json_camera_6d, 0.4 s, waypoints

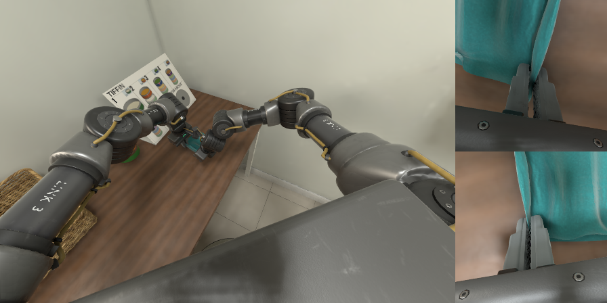R -133 11 769, -40 24 88, 54 -72 44, 3. L -216 -38 804, -3 45 89, -58 72 -38, 7. Base. Camera 644, 0 -59 -81
{"right": {"position": [-0.133, 0.011, 0.769], "rotation": [-0.745, -0.648, -0.156, 0.536, -0.721, 0.439], "gripper": 0.003}, "left": {"position": [-0.216, -0.038, 0.804], "rotation": [0.813, 0.531, -0.241, -0.582, 0.720, -0.377], "gripper": 0.007}, "base": [0.000, 0.000, 0.000]}

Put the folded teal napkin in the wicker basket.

{"right": {"position": [-0.131, 0.014, 0.771], "rotation": [-0.750, -0.645, -0.148, 0.534, -0.721, 0.441], "gripper": 0.004}, "left": {"position": [-0.214, -0.036, 0.803], "rotation": [0.811, 0.535, -0.235, -0.584, 0.720, -0.376], "gripper": 0.002}, "base": [0.000, 0.000, 0.000]}
